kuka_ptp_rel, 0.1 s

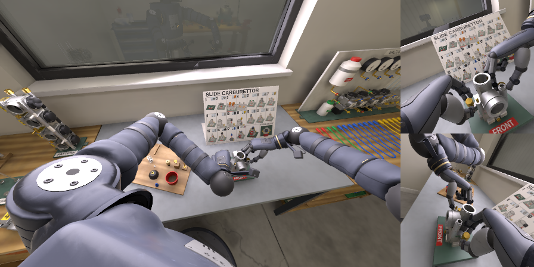R joints 80 12 -111 54 -26 66 97, 515 27 85, -32 17 -93, -22 94 24, 16, tips 15 31 124, 24 62 126, 7 62 126, -10 40 66, -22 39 59. L joints 62 30 -104 126 6 -110 139, 448 101 84, 39 -12 -91, -75 -61 -24, 18, tips 15 -30 124, 24 -63 126, 6 -64 125, -10 -40 66, -22 -39 59. Torso joints 722. Base. Head 32 48. Camera 117 42 632, 56 36 -74, 54 -84 0

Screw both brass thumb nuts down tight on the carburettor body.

R: PTP_REL {A1 -0.41, A2 -1.78, A3 0.08, A4 -3.14, A5 -0.17, A6 3.13, A7 -1.79}
R: GRIP(12.2)
R: SET_thumb({thumb_x 0.0, thumb_y -3.1, thumb_z 0.1})
R: SET_index({index_x 0.2, index_y -2.9, index_z 0.1})
R: SET_middle({middle_x 0.0, middle_y 2.1, middle_z 0.1})
L: PTP_REL {A1 2.00, A2 -2.08, A3 -1.68, A4 -0.97, A5 3.50, A6 -1.44, A7 3.85}
L: GRIP(11.7)
L: SET_thumb({thumb_x 0.3, thumb_y -1.6, thumb_z 0.0})
L: SET_index({index_x 0.0, index_y 3.1, index_z -1.0})
L: SET_middle({middle_x 0.0, middle_y 2.2, middle_z 0.0})
